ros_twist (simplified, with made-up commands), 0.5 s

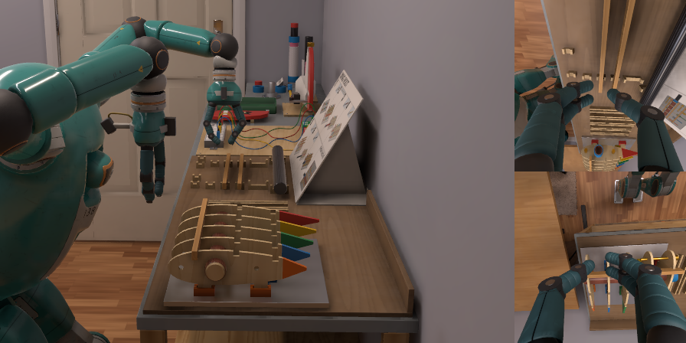R 315 -307 201, 0 0 -100, 0 100 0, 15, tips 0 -17 146, 12 15 147, -12 15 146. L 416 324 134, 0 -21 -98, 100 1 0, 19, tips 0 19 145, 12 -18 147, -12 -17 147. Base. Camera 504 -1585 628, 0 96 -29, 100 0 1

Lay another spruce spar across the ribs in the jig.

right_twist: {linear: {x: 0.000, y: 0.000, z: 0.000}, angular: {x: 0.00, y: 0.00, z: 0.00}}
right_gripper: {position: 0.015}
right_thumb: {thumb_x: 0.000, thumb_y: 0.000, thumb_z: 0.000}
right_index: {index_x: 0.000, index_y: 0.000, index_z: 0.000}
right_middle: {middle_x: 0.000, middle_y: 0.000, middle_z: 0.000}
left_twist: {linear: {x: 0.002, y: 0.158, z: -0.102}, angular: {x: 0.00, y: 0.00, z: 0.00}}
left_gripper: {position: 0.019}
left_thumb: {thumb_x: 0.000, thumb_y: 0.000, thumb_z: 0.000}
left_index: {index_x: 0.000, index_y: 0.000, index_z: 0.000}
left_middle: {middle_x: 0.000, middle_y: 0.000, middle_z: 0.000}
cmd_vel: {linear: {x: 0.000, y: 0.000}, angular: {z: 0.000}}
